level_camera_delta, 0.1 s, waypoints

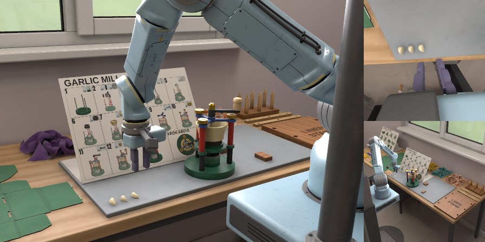R -105 395 925, 0 100 0, 76 0 65, 22. Base. Camera 1252, 0 29 96, 100 -1 0

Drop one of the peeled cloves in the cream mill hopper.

R490544490500499501500 B500499500
